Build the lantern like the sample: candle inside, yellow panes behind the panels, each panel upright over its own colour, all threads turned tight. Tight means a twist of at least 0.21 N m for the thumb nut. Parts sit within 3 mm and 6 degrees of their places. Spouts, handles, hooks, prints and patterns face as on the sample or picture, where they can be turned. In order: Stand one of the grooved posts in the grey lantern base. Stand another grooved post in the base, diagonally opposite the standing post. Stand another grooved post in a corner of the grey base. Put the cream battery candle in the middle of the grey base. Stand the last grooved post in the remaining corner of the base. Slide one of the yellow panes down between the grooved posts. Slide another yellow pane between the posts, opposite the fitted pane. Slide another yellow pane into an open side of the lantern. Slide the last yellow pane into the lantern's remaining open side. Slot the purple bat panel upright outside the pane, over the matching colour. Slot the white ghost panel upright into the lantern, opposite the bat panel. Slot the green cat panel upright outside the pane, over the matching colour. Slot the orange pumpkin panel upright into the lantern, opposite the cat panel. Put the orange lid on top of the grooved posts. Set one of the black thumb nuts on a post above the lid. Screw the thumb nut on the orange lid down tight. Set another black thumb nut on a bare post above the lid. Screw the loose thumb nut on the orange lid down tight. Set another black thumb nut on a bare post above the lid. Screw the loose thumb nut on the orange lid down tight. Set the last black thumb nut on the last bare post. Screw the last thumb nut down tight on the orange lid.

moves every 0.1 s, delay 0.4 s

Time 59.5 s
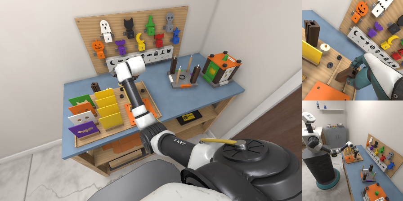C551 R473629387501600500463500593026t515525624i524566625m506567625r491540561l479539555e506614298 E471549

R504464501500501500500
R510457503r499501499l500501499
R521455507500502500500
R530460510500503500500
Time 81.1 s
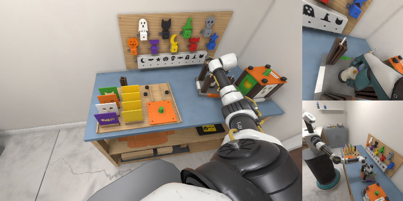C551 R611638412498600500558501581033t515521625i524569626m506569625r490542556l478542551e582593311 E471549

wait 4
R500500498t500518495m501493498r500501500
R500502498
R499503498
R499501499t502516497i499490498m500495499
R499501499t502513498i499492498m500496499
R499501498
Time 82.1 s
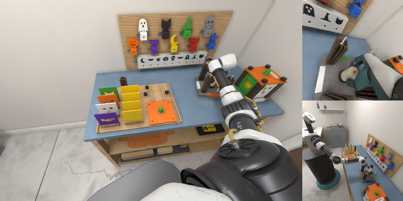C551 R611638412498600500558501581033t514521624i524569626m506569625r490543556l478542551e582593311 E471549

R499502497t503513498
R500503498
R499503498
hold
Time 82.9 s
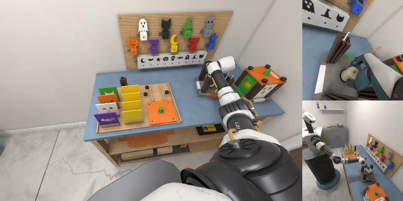C551 R611642412498600500558501581033t514521624i524569626m506569625r490543556l478542551e580594312 E471549

Rt500498500i500502500m500502500
Rt500496500i500504500m500504500
Rt500492500i500511500m500510500r500499502l500499501
Rt501494500r500500504l500500503
Rt501498500i499505500m500505500r500498506l500499503
Rr500499503l501498506
R500492498r500497504
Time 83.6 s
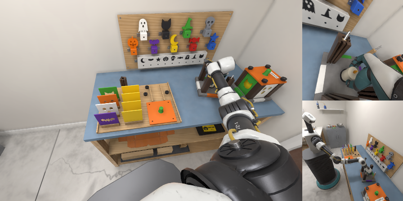C551 R611642412498600500558501581044t514516625i524574626m506574625r490543557l478542551e580594312 E471549

R500481498t500501500r500498503l500500503
R500468498r500499503l500500502
R499456498
R494449497500499501500r500501501
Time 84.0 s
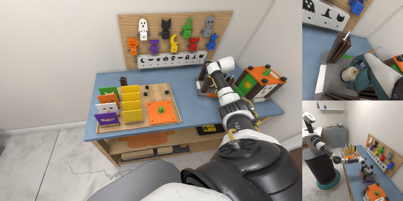C551 R611641412498600500558501581051t515514625i523580626m507579625r490541562l479539557e581594311 E471549

R485447497r500501501
R472455495499498500500
R459467494500496500500
R450482494500495500500
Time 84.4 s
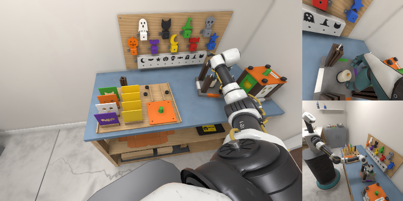C551 R611626412497600501558501581050t515514625i523580626m507579625r490540565l478539559e586589311 E471549

R445492493500495500500
R443497493499495500500
R444499493499495500500
R445499494500495501500
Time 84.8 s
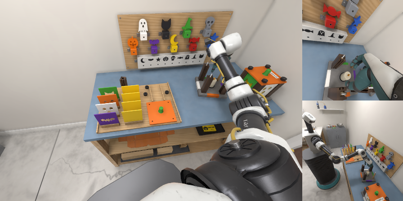C551 R596612410498600500554501584050t515514625i523580626m507579625r490540566l478539559e586588311 E471549

R445499494500496501500
R444499493500496500500
R444498493500495500500
R444498493500495500500
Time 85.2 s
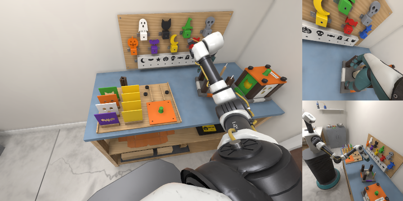C551 R572612408497600500548501588050t515514625i523580626m507579625r490540566l478539559e575597313 E471549

R445498494500495500500
R444499494500495500500
R445499493500495500500
R444499493500495500500
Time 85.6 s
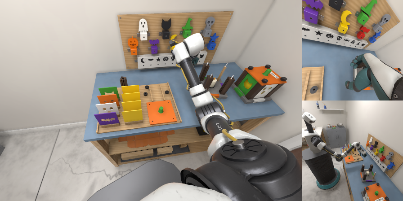C551 R549612405497600500542501591050t515514625i523580626m507579625r490540566l478539559e556604316 E471549

R444499493500495499500
R444499493500495499500
R444499493500495500500
R445498493500495500500
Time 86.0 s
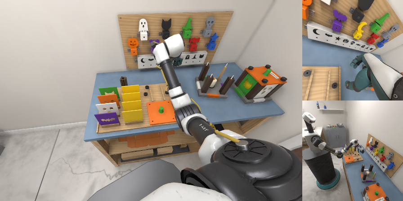C551 R526612403498600500536501593050t515514625i523580626m507579625r490540566l478539559e535607315 E471549

R444499493500495500500
R445499493500496500500
R445499494501496500500
R444499494501495499500
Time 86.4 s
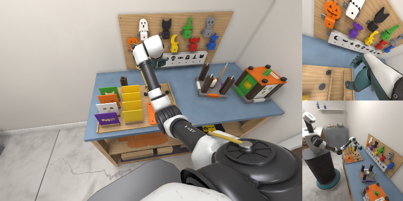C551 R503612401498600499529501596050t515514625i523580626m507579625r490540566l478539559e516606312 E471549

R445498493500495499500
R449499493500496500500
R457501494500496500500
R470505496
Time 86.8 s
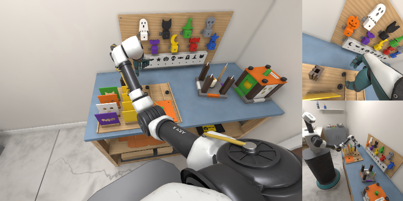C551 R480613399500600499523501597050t515514625i523580626m507579625r490540566l478539559e500601309 E471549

R484508498
R495511498
R499509498
R500506498
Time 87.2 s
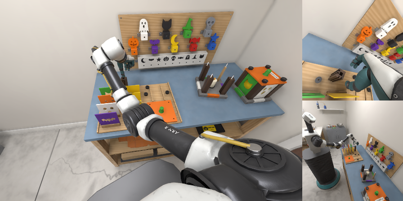C551 R463614397500600499517501598050t515514625i523580626m507579625r490540566l478539559e491594306 E471549

R500502499
R499501499
hold
R500498498
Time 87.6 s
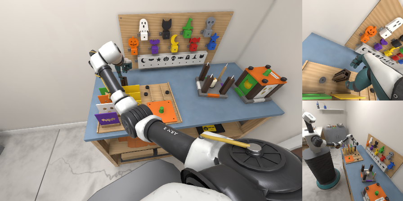C551 R461618397500600499517501598050t515514625i523580626m507579625r490540566l478539559e491596305 E471549

hold
hold
hold
hold
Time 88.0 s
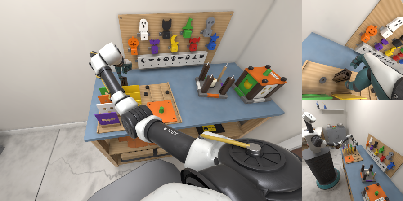C551 R461619397500600499517501598050t515514625i523580626m507579625r490540566l478539559e491596305 E471549

hold
R500499499
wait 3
R499505499501499500500t500505500i500495500m500495500
R499512500
R500516499t500505500i500494500m500495500
R500515499t500504500i500494500m500495500
R499515499t500504500i500494500m500495500
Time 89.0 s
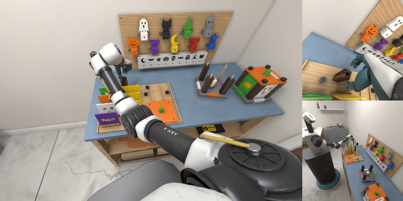C551 R461620397500600500517500599048t515515625i523578626m506578625r490540566l478539559e491596305 E471549

R499512499t500504500i500493500m500495500
R500506498t500505500i500493500m500495500
Rt500505500i500493500m500495500
Rt500500499i500499499m500495500
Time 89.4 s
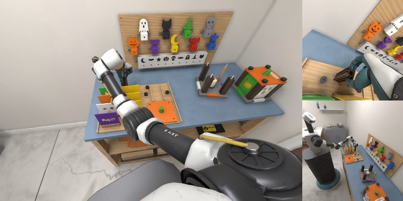C551 R461627397500600500517500599035t515521625i523570626m506571625r490540566l478539559e492599304 E471549

Rt500509498i500495498m500498499
Rt501517496i499492498m500495498r500500497l501500498
Rt502524494i499489497m499493497
Rt502522494m499492496r500500497l501500497
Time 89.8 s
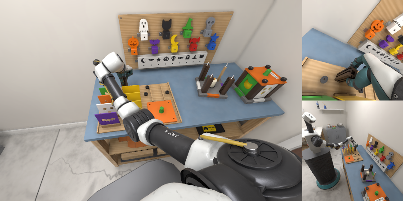C551 R461629397500600500517500599029t515522625i524566626m507566626r490540566l478539559e492599303 E471549

Ri498488496m499491496r500500497
Rl500500498
Rm500491497r500500497l500500498
R500496499
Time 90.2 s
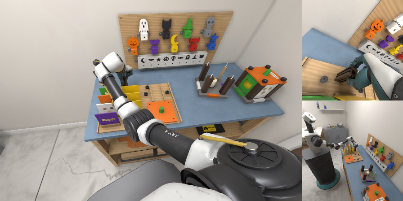C551 R461629397500600500517500599027t515524624i524565626m506567625r490540563l479539557e492599303 E471549

R500487499r500500497l500501498
R499477499
R499473499t503521494r499501498l500501498
R499476498
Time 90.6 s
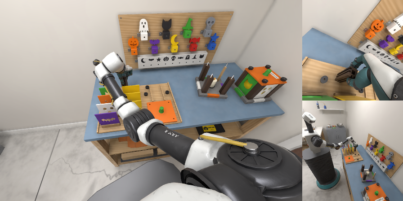C551 R461629397500600500516500599027t515524624i524565626m506566625r491540560l479540554e492599303 E471549

R500484498
Rr500501499l500501499
hold
hold
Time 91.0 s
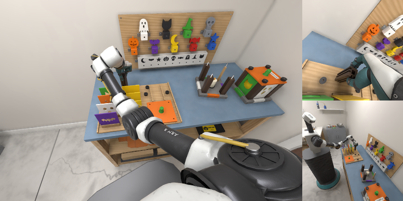C551 R461620397500600500517500599027t515524624i524565626m507566625r490541557l478541552e491596305 E471549

Rr500502499 B499498500
B496493500
B492484500
B489476501
B485469501
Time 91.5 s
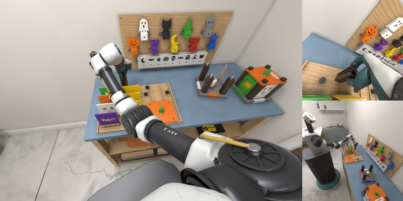C551 R461619397500600500516500599027t515524624i524565626m507566625r490542556l478542551e491596305 E471549

B483464500
B481460500
B479457501
B479458501
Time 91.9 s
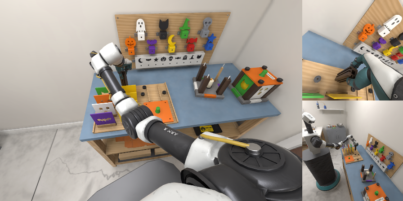C551 R462618397500600500517500599027t515524624i524565626m507566625r490543556l478542551e492596305 E471549

B480459501
B482462500
B483466500
R498498499 B486472500
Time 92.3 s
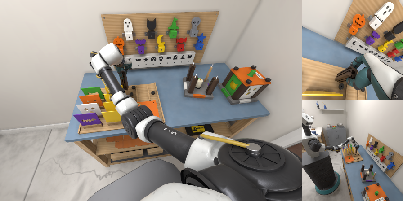C551 R461619397500600500517500599027t515524624i524565626m507566625r490543556l478542551e491596305 E471549

B490479501
B494487501
hold
hold
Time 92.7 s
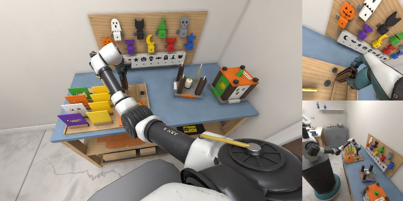C551 R460619397500600500517500599027t515524624i524565626m507566625r490543556l478542551e490596305 E471549

hold
hold
hold
hold
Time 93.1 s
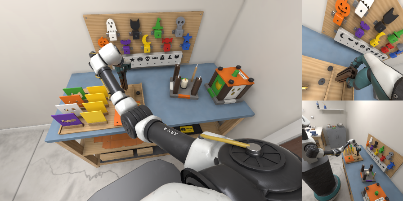C551 R460619397500600500516500599027t515524624i524565626m507566625r490543556l478542551e490596305 E471549

hold
hold
hold
hold
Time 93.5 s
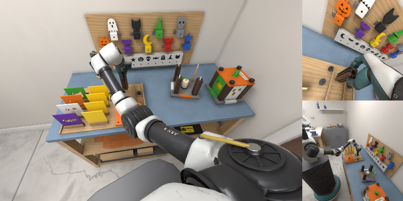C551 R461619397500600500516500599027t515524624i524565626m507566625r490543556l478542551e491596305 E471549

R500496499
R501487499
R504477499
R518473502
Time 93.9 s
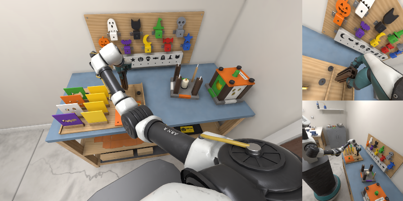C551 R461619397500600500517500599027t515524624i524565626m507566625r490543556l478542551e491596305 E471549

R534475506
R546479509
R552481510
R554483510t504521494
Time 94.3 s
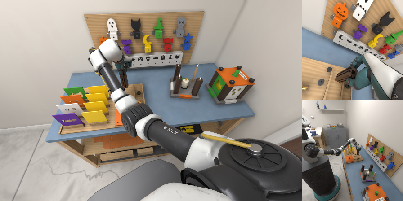C551 R464612398500600500516500599027t515524624i524565626m507566625r490543556l478542551e492594307 E471549

R553483510
R552484510
R552484510
R552484510
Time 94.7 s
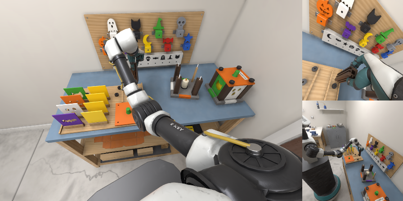C551 R485604402500600500516500599027t516524624i524565626m507566625r490543556l478542551e503597313 E471549

R552483510
R553483510t501521494
R552483510500499500500
R552483510
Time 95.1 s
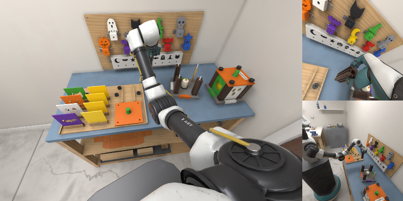C551 R507599407500600500516500599027t517524624i524566626m507566625r490543556l478542551e518597320 E471549

R552483509501500500500
R553483509
R553484510
R552484510
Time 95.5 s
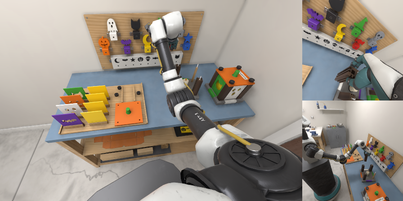C551 R529592412500600499515501599027t516524624i524566626m507566625r490543556l478542551e535593326 E471549

R552484510
R553483510501500499500
R552483509
R550486509501500500500
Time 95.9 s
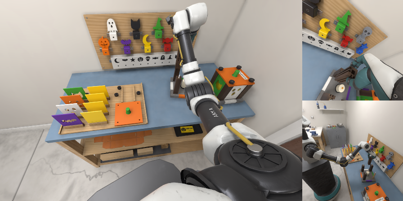C551 R551587417500600500516500599027t516524624i524566626m507566625r490543556l478542551e551586329 E471549

R542492507
R526503504
R510512501501500499500
R500511499
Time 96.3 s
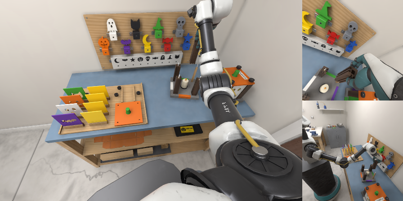C551 R573581421500600500515500599027t516524624i524566626m507566625r490543556l478542551e561575330 E471549

R499503498
hold
hold
Rt500521494
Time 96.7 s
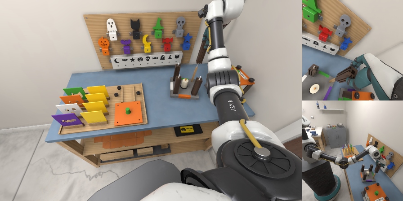C551 R580585423500600501515499599027t516524624i524566626m507566625r490543556l478542551e564575329 E471549

hold
Rt501521494i499489497l501499501
hold
Rl501499501
Rl501499501
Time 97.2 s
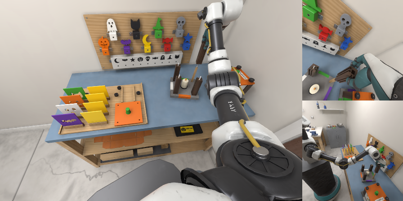C551 R580585423500600501515499599027t515524624i524565626m507566625r490543556l478542551e564575329 E471549

Rt503521494i498489497
Rl501499501
hold
hold
hold
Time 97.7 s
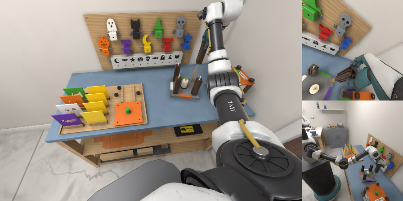C551 R580585423500600501515499599027t515524624i524565626m507566625r490543556l479540552e564575329 E471549

hold
R500500497500498501500
R500504497500497502500
R500510497
R500514497
R499514498
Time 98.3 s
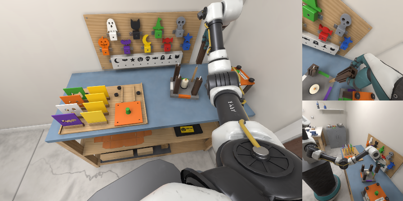C551 R580585423500600501515499599027t516524624i524566626m507566625r490543556l479540553e565575329 E471549

R499511498
R499509498
R500507498
R500504498
